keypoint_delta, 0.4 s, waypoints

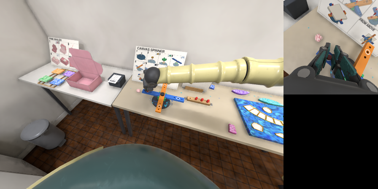R 43 469 522, -5 83 56, 100 0 8, 15. Base. Camera 575, 0 72 69, 100 0 0

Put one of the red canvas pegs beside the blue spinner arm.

R500500500486500498515500501 B500500500
